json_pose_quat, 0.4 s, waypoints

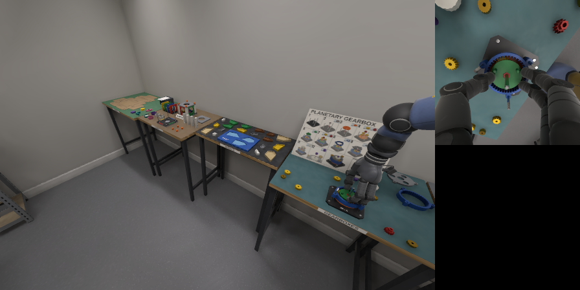R 472 -674 64, -1 1 -100, -90 44 2, 50, tips 0 -37 176, 15 36 178, -15 35 178. Base. Camera 140 -25 615, 82 -15 -56, -18 -98 -1
{"arm": {"position": [0.472, -0.674, 0.064], "rotation": [0.002, 0.527, -0.850, -0.007], "gripper": 0.050, "thumb": [0.000, -0.037, 0.176], "index": [0.015, 0.036, 0.178], "middle": [-0.015, 0.035, 0.178]}, "base": [0.000, 0.000, 0.000]}

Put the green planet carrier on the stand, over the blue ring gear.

{"arm": {"position": [0.472, -0.674, 0.090], "gripper": 0.054, "thumb": [0.000, -0.039, 0.176], "index": [0.015, 0.037, 0.178], "middle": [-0.015, 0.038, 0.178]}}
